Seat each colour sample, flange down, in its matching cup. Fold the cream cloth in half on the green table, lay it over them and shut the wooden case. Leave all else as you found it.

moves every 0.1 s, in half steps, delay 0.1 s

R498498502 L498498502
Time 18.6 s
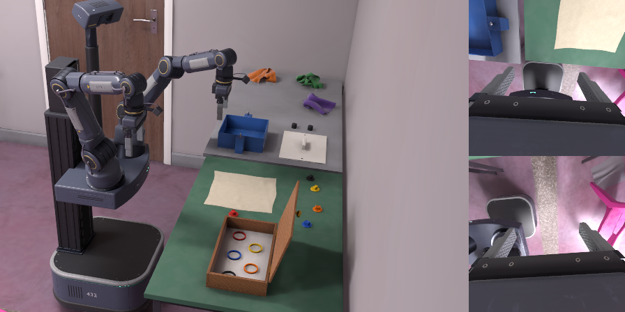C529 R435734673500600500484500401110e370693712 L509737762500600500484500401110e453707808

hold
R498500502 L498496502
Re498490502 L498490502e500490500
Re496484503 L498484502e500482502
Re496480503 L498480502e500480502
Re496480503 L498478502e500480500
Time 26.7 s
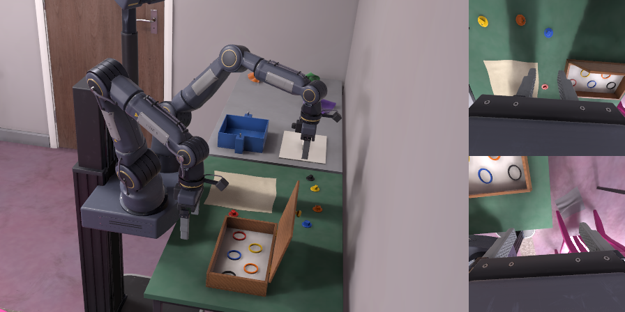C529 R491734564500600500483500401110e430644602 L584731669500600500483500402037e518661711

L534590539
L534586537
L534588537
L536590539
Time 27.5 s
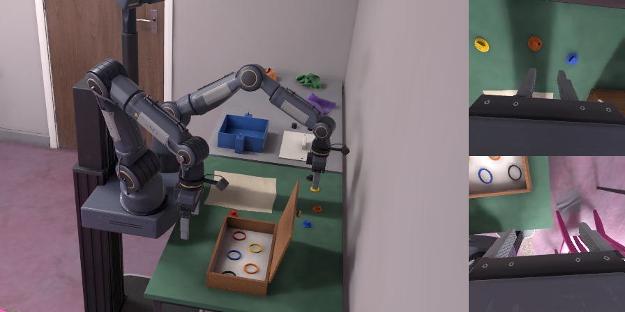C529 R491734564500600500483500401110e430644602 L600770685500600500483500402037e534679714

L526568528
L519550521
L510524513
hold
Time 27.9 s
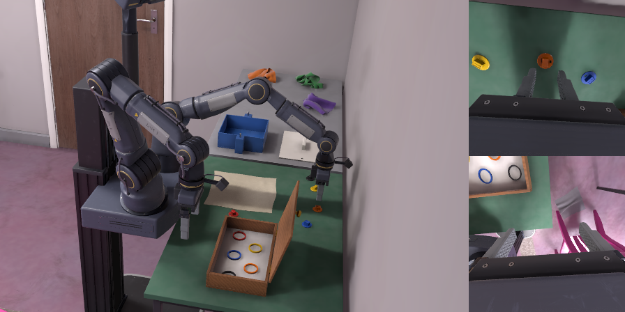C529 R491734564500600500483500401110e430644602 L606786691500600500483500401037e540691715

L498498502
hold
hold
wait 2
L498496500
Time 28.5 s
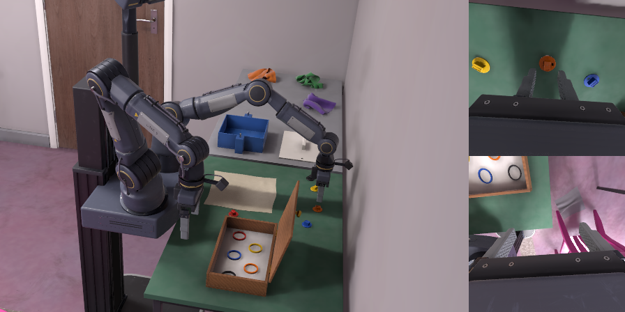C529 R491734564500600500483500401110e430644602 L606787692500600500483500401037e541692715

hold
hold
hold
L498516500500504500500
L496534501500506500500
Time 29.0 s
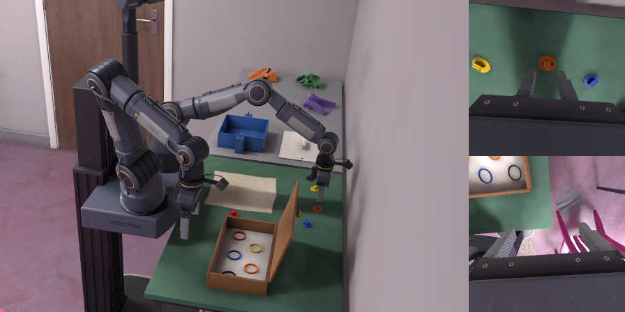C529 R491734564500600500483500401110e430644602 L606787691500600500483500401037e541692715

L496542501500506500500
L498536500502506500500
L500532500
L498524500
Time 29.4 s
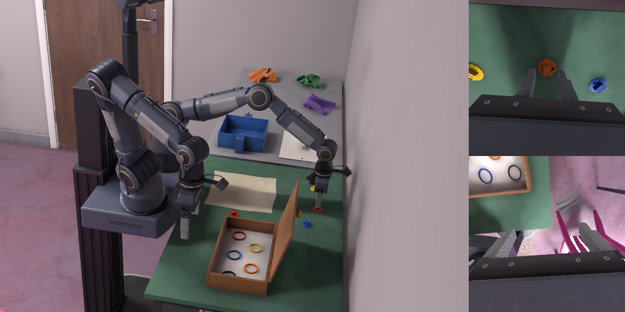C529 R491734564500600500483500401110e430644602 L606795691500600500478500402037e542696714

L496514503
L498502502
hold
L498498500498500500463
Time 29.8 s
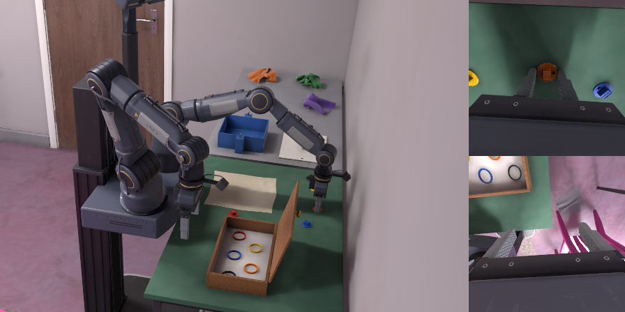C529 R491734564500600500483500401110e430644602 L606798691500600501478501402037e543699714

hold
hold
hold
hold
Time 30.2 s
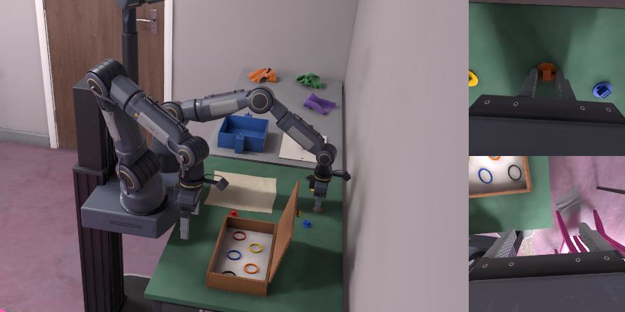C529 R491734564500600500483500401110e430644602 L606798691500600500478500403024e543699714

hold
L496496501
L481478495
L464458487
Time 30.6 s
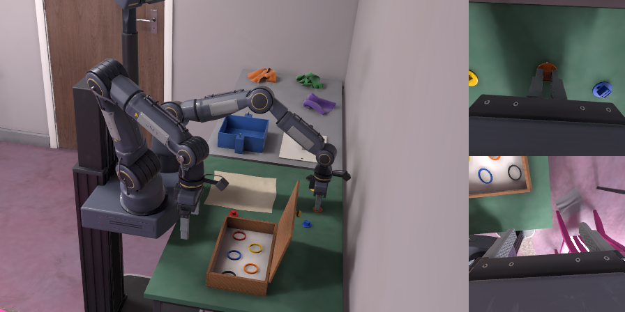C529 R491734564500600500483500401110e430644602 L606798691500600500478500402013e543698714

L439450481500498500500
L420450476
L409452471500498500500
L406456469
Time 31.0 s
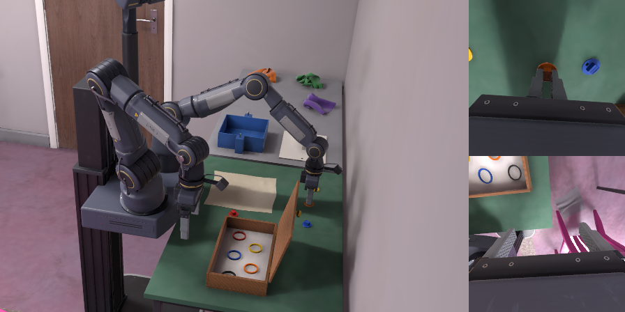C529 R491734564500600500483500401110e430644602 L594789687500600500479500402013e537683714

L406458469500498502500
L406458467
L411464461500498502500
L416468450500496500500
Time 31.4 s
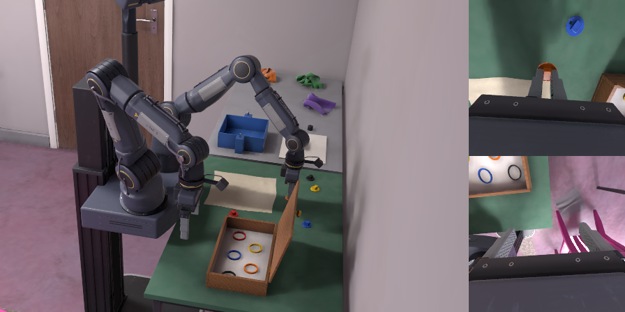C529 R491734564500600500483500401110e430644602 L577781681500600500480500402012e526668712

L428476436
L438486420
L454498410
L466504404
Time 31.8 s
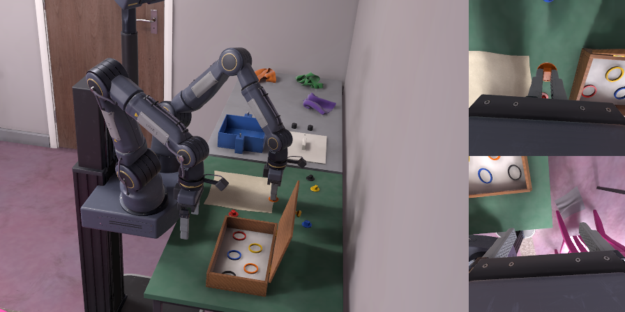C529 R491734564500600500483500401110e430644602 L558775666500600500482500402012e517661705

L471506403
L473508401
L473510399e499532437
L473510399
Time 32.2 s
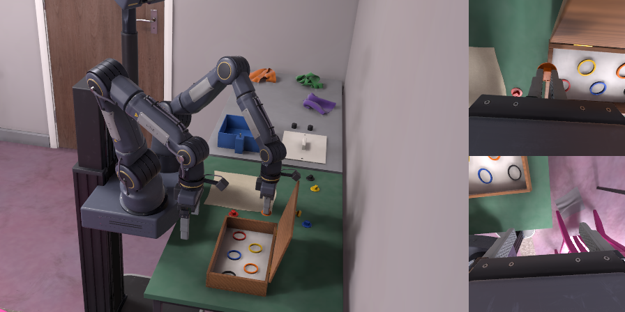C529 R491734564500600500483500401110e430644602 L552776645500600500482500402012e515665691

L475508403
L473508403
L473510401
L473510401
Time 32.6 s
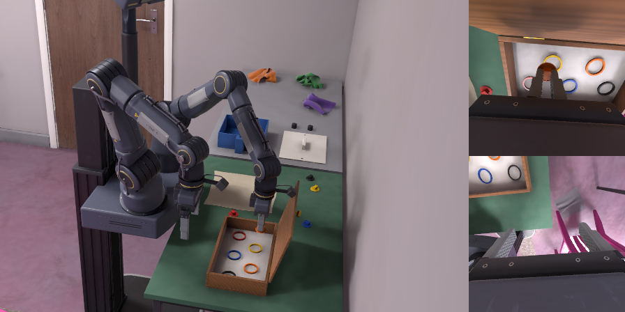C529 R491734564500600500483500401110e430644602 L546779623500600501482501402012e513673677

L475516403
L477524410
L482532432498498500500
L487532455
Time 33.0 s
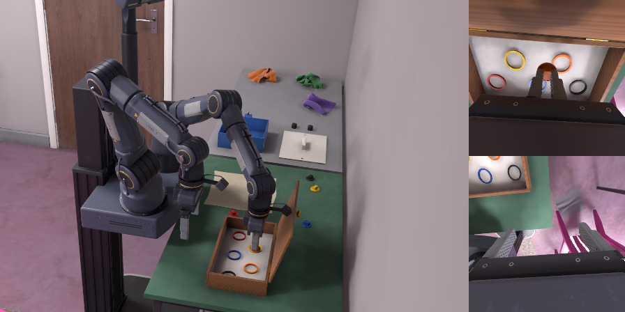C529 R491734564500600500483500401110e430644602 L541783602500600501482501402012e510686663

L495520482
L497506496
hold
hold
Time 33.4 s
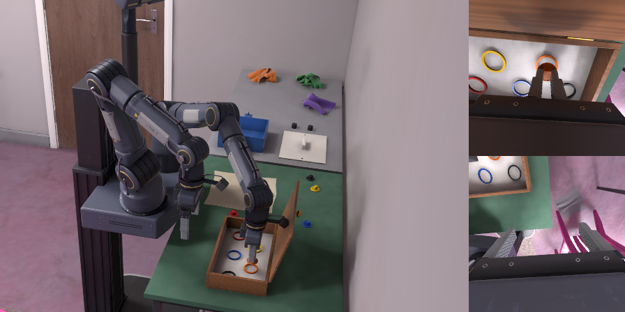C529 R491734564500600500483500401110e430644602 L539787596500600500483500401012e509692659

L498516502
L496534503500498498500
L498534502
L498524502
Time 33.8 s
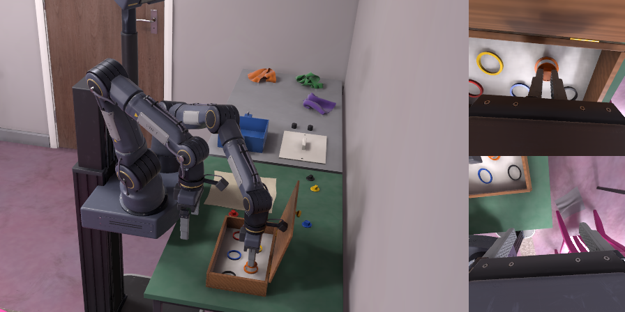C529 R491734564500600500483500401110e430644602 L539792596500600500484500401012e509694658

L498516502500500500500
L499514504
hold
L498502502
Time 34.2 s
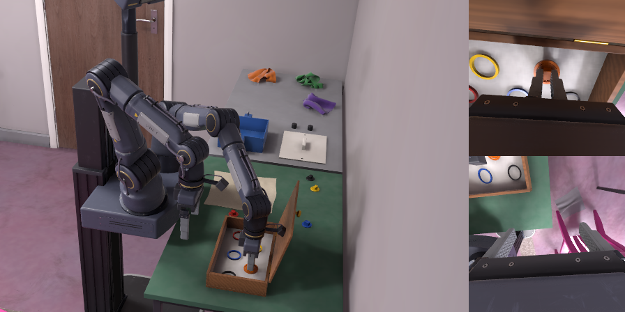C529 R491734564500600500483500401110e430644602 L539796596500600500484500401013e509697657

hold
hold
L498500502500500500516
hold
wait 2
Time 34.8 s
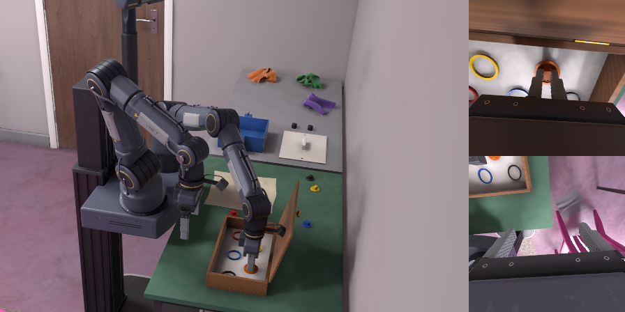C529 R491734564500600500483500401110e430644602 L539796596500600500484500401013e509697657

hold
hold
L498482502500502500500
L499454504500504500500
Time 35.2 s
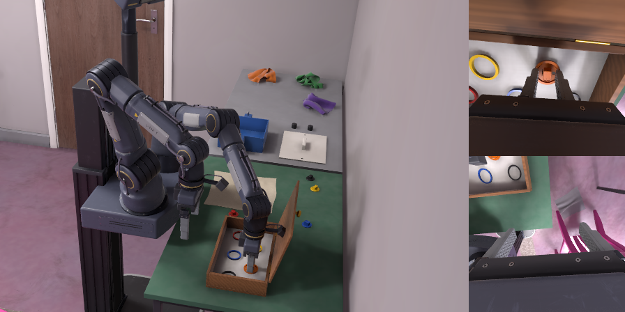C529 R491734564500600500483500401110e430644602 L539796596500600500484500401028e509697657

L497428519500506500500
L490416544500508500500
L486428559500514500508
L487454561500526500500
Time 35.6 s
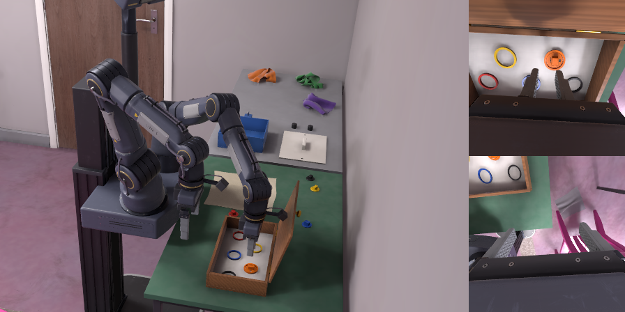C529 R491734564500600500483500401110e430644602 L538781602500600500478500402028e509686662

L488480569500534500500
L485492587500536500500
L481496604500536500500
L479496606500534500500
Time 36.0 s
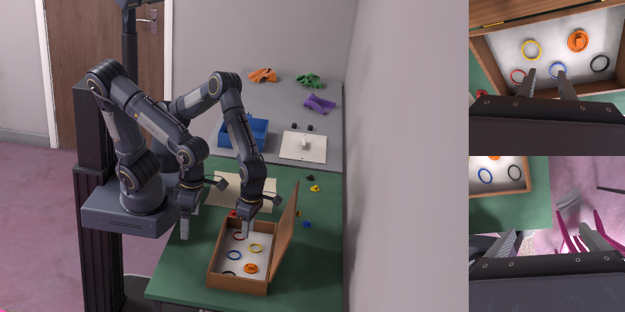C529 R491734564500600500483500401110e430644602 L536777616501600500457500410036e509672674

L478498610500536500500
L478498610502536502500
L480498610502534502500
L480500610500534500500
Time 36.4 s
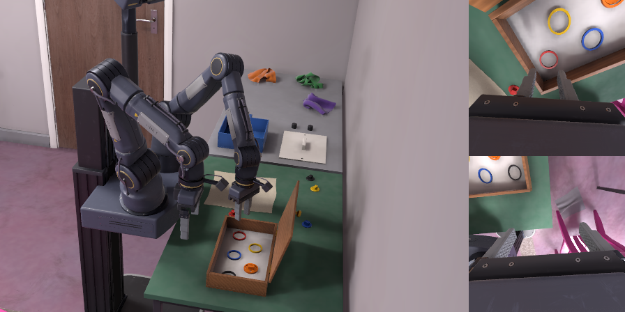C529 R491734564500600500483500401110e430644602 L531777642500600500432500426036e510662690

L480500610500536500500
L479498606502534500500
L482508596502534500500
L485522577500532500500
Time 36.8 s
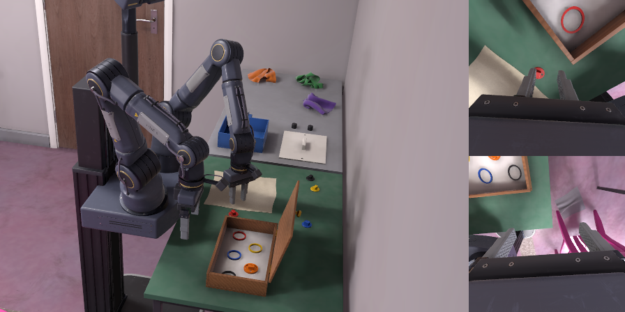C529 R491734564500600500483500401110e430644602 L527777663500600500417500444036e510655707

L490538554500528500500
L493550531502522500500
L496542515502514500500
L497520505
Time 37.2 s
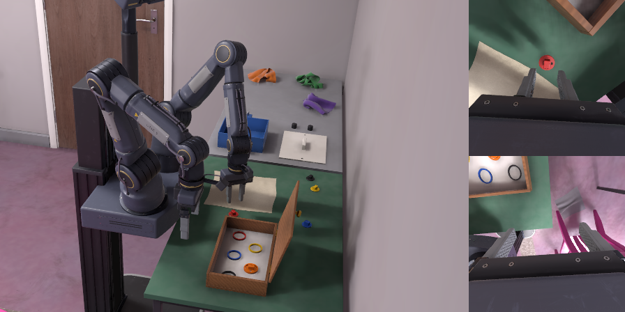C529 R491734564500600500483500401110e430644602 L525785675500600500407500463036e513657710

hold
hold
hold
L500516502
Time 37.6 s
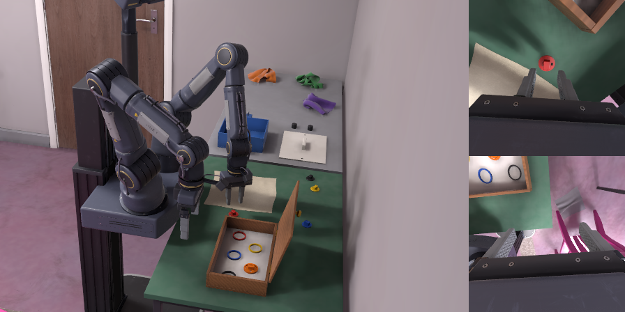C529 R491734564500600500483500401110e430644602 L525787676500600500406500465036e514658708

L500532502
L500538502
L500534500
L498530500
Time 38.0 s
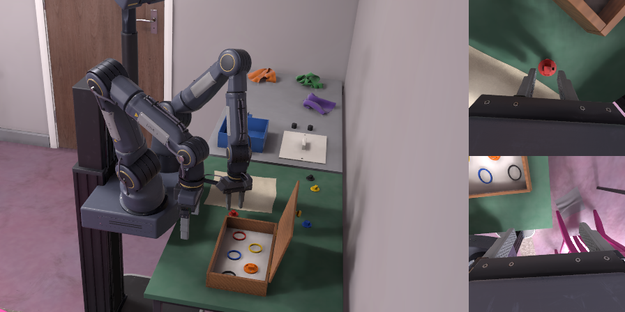C529 R491734564500600500483500401110e430644602 L525793676500600500406500465036e517662704

L498524500498500500500
L498512502
hold
hold
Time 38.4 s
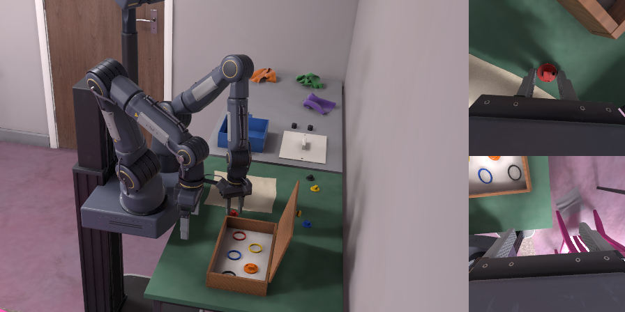C529 R491734564500600500483500401110e430644602 L525798675500600499406500465036e519665699

L498500500500500500464
hold
hold
hold
hold
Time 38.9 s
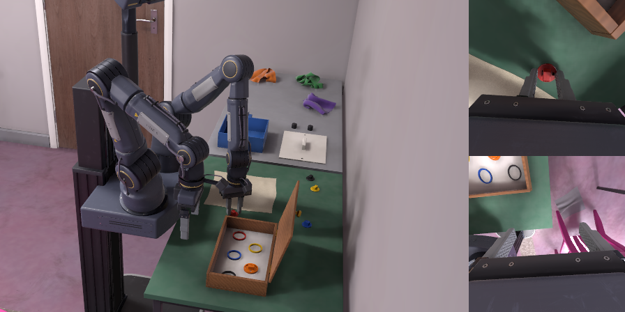C529 R491734564500600500483500401110e430644602 L525798675500600500406500465024e519665699

hold
L500494500
L500474488
L500452472
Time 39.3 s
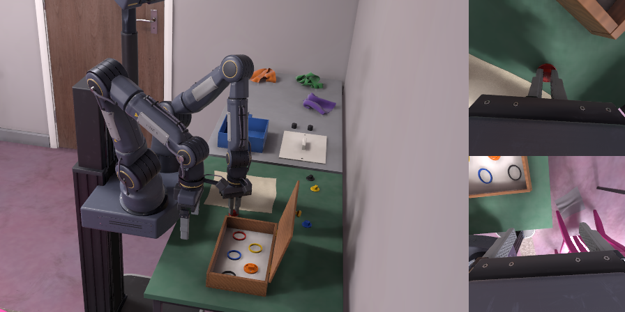C529 R491734564500600500483500401110e430644602 L525798675500600500406500465012e519665700

L502430457
L501418449
L503420437
L501434427e488490500
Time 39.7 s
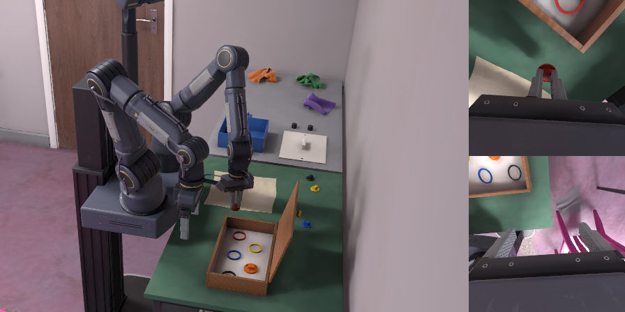C529 R491734564500600500483500401110e430644602 L526787668500600500406500465012e514658706

L502462415
L502494407
L509526408500500500500
L513546425
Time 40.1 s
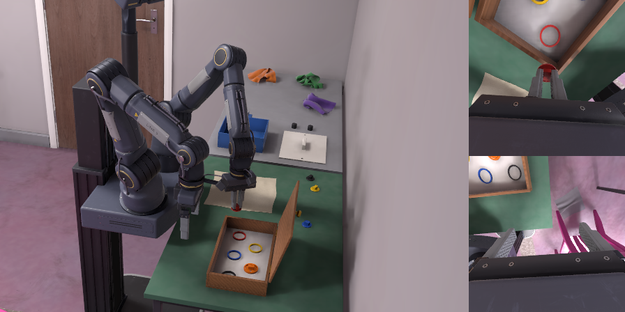C529 R491734564500600500483500401110e430643602 L526776648500600500406500465012e513659700

L516554461
L518548495
L511530508
hold
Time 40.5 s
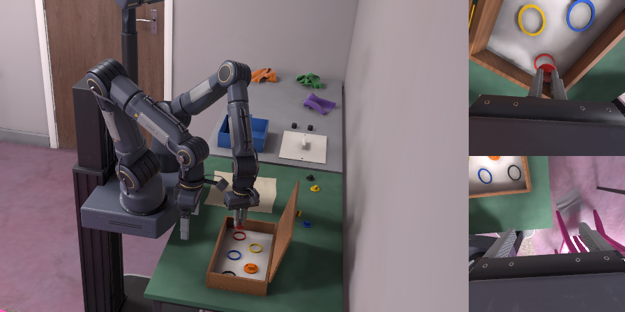C529 R491734564500600500483500401110e430643602 L530786638500600500406500465012e517669689

hold
hold
L500518502
L498534502
